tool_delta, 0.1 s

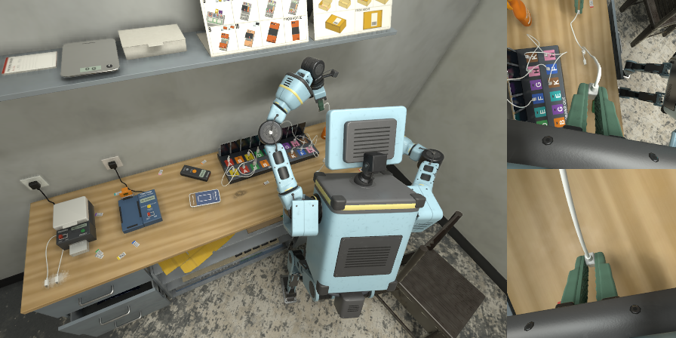R 694 1179 1048, -42 90 -8, -20 -1 98, 10. L 356 712 939, 42 91 2, 7 -1 -100, 10. Base. Camera 2036, 5 78 62, 100 -6 0

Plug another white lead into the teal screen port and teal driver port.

R499500500500500500490 L499501499500500500490
